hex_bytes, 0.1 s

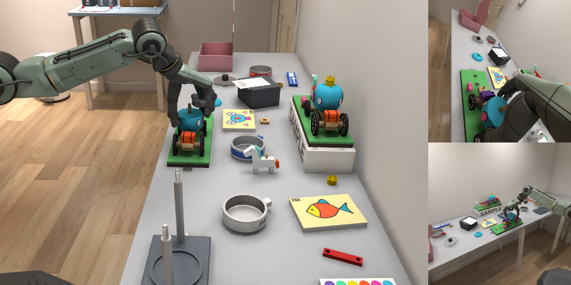R -63 455 958, 1 100 -3, 74 1 67, 83, tips 19 5 148, 31 106 150, 8 107 150, -13 48 76. Base. Camera 558, 0 49 87, 100 0 0

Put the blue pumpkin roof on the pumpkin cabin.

7FD7FF7A180080080048E800800800800800800800800800800800800800800800
